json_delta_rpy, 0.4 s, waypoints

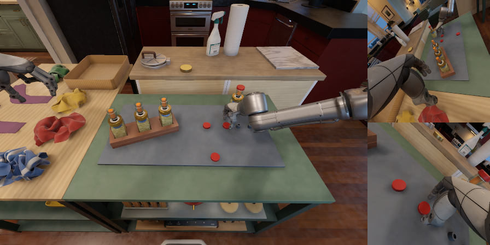R 678 -222 41, 0 0 -100, 98 20 0, 33, tips 13 17 134, 16 85 136, 7 47 80, -11 43 72. L 545 481 305, 0 0 -100, -54 84 0, 67, tips 12 -9 134, 25 -93 136, 7 -93 135, -11 -43 71. Base. Head 0 46. Camera 136 1 600, 69 0 -72, 0 -100 0

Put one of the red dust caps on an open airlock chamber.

{"right": {"position": {"x": 0.1, "y": 0.3, "z": -13.5}, "rotation": {"roll": -0.8, "pitch": 0.1, "yaw": -0.3}, "grip": 0.22, "thumb": {"thumb_x": 1.7, "thumb_y": 7.2, "thumb_z": -0.1}, "index": {"index_x": -0.1, "index_y": -8.3, "index_z": -0.4}, "middle": {"middle_x": 0.0, "middle_y": 0.0, "middle_z": 0.1}, "ring": {"ring_x": 0.0, "ring_y": 1.0, "ring_z": 0.0}}, "left": {"position": {"x": -0.2, "y": -0.3, "z": 0.3}, "rotation": {"roll": 0.2, "pitch": -0.1, "yaw": 0.0}, "thumb": {"thumb_x": -0.1, "thumb_y": -0.3, "thumb_z": 0.0}, "index": {"index_x": 0.0, "index_y": -0.7, "index_z": 0.0}, "middle": {"middle_x": -0.7, "middle_y": -0.6, "middle_z": 0.0}, "ring": {"ring_x": 0.0, "ring_y": -0.5, "ring_z": 0.0}}, "base": {"forward": 0.0, "left": -0.1, "turn_left": 0.0}, "head": {"pan": 0.6, "tilt": -0.1}}
